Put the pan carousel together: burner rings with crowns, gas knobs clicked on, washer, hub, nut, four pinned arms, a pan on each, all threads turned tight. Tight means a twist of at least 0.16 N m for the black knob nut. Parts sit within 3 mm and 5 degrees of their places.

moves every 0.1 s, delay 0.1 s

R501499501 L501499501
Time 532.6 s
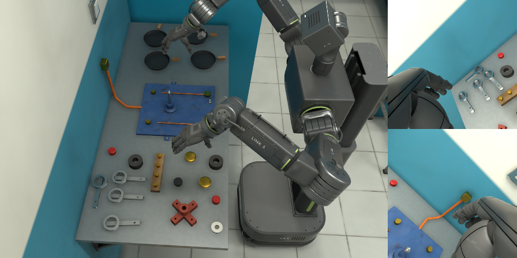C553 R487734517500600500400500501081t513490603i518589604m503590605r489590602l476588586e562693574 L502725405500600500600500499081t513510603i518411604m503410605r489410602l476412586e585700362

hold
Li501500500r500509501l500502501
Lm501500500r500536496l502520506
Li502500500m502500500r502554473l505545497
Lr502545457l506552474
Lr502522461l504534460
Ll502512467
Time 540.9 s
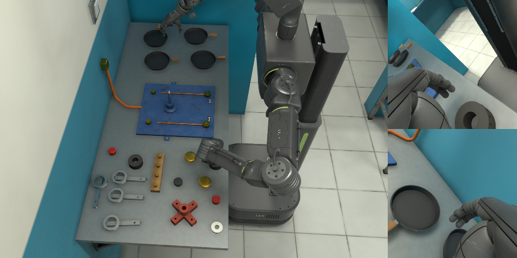C553 R475789613500600500402500479068t513499605i520580605m505580605r492534555l482533550e567725638 L525805446500600500469500405072t513503604i520418606m505419605r492466555l482467550e566731381

L501514498
L501521498
L501522499
L501520499
L501516499e493504503
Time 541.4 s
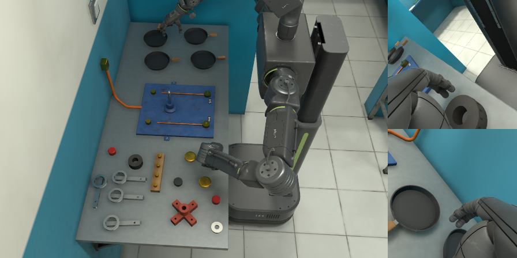C553 R475789613500600500402500479068t513499605i520580605m505580605r492534555l482533550e567725638 L525813445500600499469500405072t513503604i520418606m505419605r492466555l482467550e562731382

Le496504502
L501504500
hold
R501499500
hold
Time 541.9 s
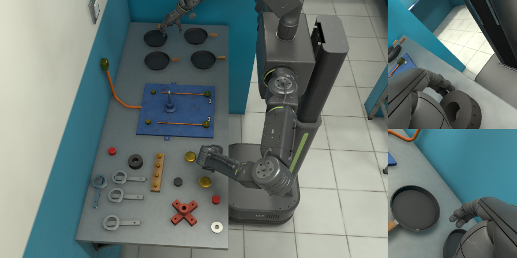C553 R475789613500600500402500479068t513499605i520580605m505580605r492534555l482533550e567725638 L525816445500600499469499405072t513503604i520418606m505419605r492466555l482467550e560732382

Lt500497500i500502500m500503500
Lt500492500i500507500m500508500
Lt500488500i500511500m500512500
Lt500488500i500511500m500512500
Lt500490500i500511500m500507500
Lt500497500i500499500m500501500
Lt501488499i500501500m500505499r500500498l501500498
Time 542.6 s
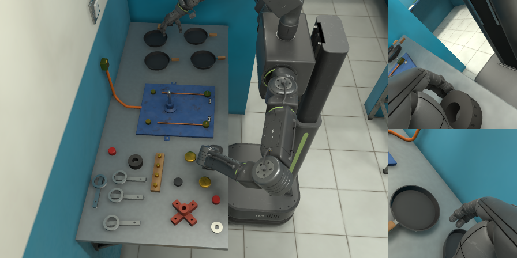C553 R475789613500600500402500479068t513499605i520580605m505580605r492534555l482533550e567725638 L525816445500600499469499405051t513493605i520430606m505428606r492466555l482467550e560732382

Lt501478498i499505500m500509498
L501498500i499508500m500511498r500500497
L499488502500499500500t501477496i499511499m500514497l501500498
L495479505500498500500i499512498m500515497r500500498
L484477514500495500500r500500498l500500498
L472483523500491500500i499511499r500500498l500500498
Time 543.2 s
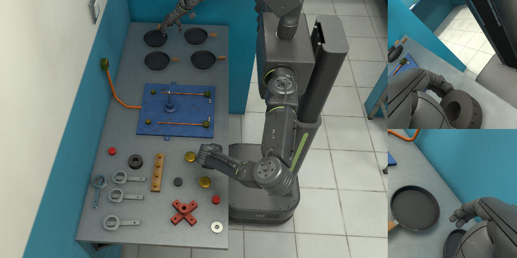C553 R475789613500600500402500479068t513499605i520580605m505580605r492534555l482533550e567725638 L525813446500600499470499405049t513491605i520430606m505429605r492466552l483467547e561731382

L461488533500488500500
L454490539500485500500t501476496i499510499m500513497r500500498l500500498
L452491543501484501500
L453491545501484501500
L455491546501484501500t500476496r500499498l500499499
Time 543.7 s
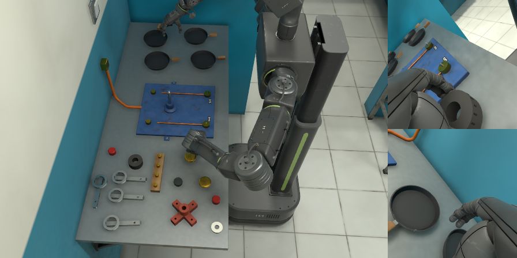C553 R475789613500600500402500479068t513499605i520580605m505580605r492534555l482533550e567725638 L508808460501600499488499401049t513491605i520431605m505429605r492466550l482467545e545731387

L456491547500483501500e451492531
L457492548500483501500
L457492549500483501500
L459491550501484501500
L460491551501484502500
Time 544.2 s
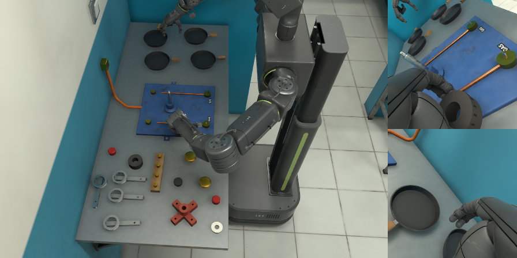C553 R475789614500600500402500479068t513499605i520580605m505580605r492534555l482533550e568726638 L488805481502600499513498401049t512491605i520431605m505429605r492466548l482466544e523728401

L461491552501484502500e463490549
L462491552500483502500e466490552
L463493553500483501500e470493554
L465495554501483501500e474497556
L466499555501484501500e478502558
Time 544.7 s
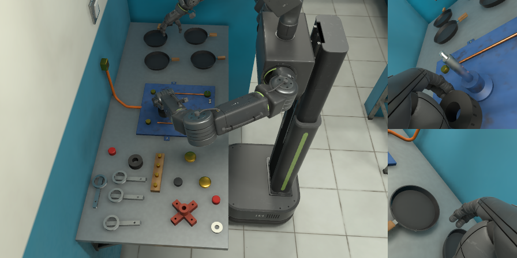C553 R475789614500600500402500479068t513499605i520580605m505580605r492534555l482533550e567725638 L470802504501600499538498407049t512491605i520431605m505429605r492466548l482466544e507724423

L467502556501484502500e481507562
L469505556500484502500e486511563
Re499502501 L471506555500484502500e491515564
L476506548500486501500e496516557
L482504538501489501500e499514547
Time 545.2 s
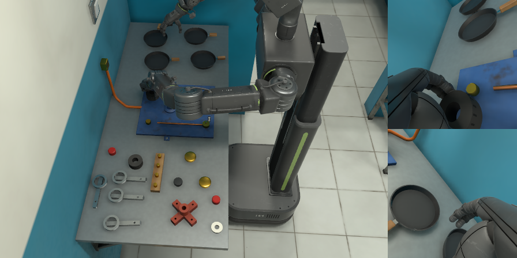C553 R475789614500600500402500479068t513499605i520580605m505580605r492534555l482533550e568726638 L455804529501600499559498419049t512491605i520431605m505429605r492466548l482466544e499728450

L490502522501493501500
L496500509
hold
hold
L501498499500500501500
